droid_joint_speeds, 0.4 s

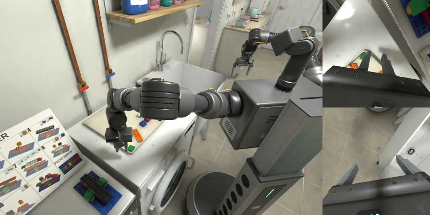R joints 120 16 -117 86 -75 30 156, 576 -173 142, 0 0 -100, 0 100 0, 110. L joints 46 137 -80 113 -57 19 70, 52 686 73, 0 1 -100, 9 100 1, 31. Torso joints 647. Base. Camera -461 598 733, 76 -14 -63, -15 -99 3

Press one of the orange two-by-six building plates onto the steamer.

[0.00, 0.00, 0.00, 0.00, 0.00, 0.00, 0.00, 0.00, -0.13, -0.30, 0.55, 0.47, -0.18, -0.21, 1.54, 0.72, 0.000, 0.000, 0.000, 0.000]
